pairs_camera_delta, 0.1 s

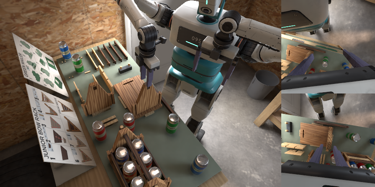R 26 -62 950, 0 63 78, 50 68 -54, 44. L 302 -82 877, 0 62 78, 80 47 -37, 128. Base. Camera 967, 0 -62 -78

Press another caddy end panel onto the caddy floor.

R: position x=-36 y=-19 z=-24 rotation rx=+0.2 ry=+0.0 rz=+0.0 | L: position x=+0 y=+0 z=+0 | base forward=+0 left=+0 turn_left=+0.0
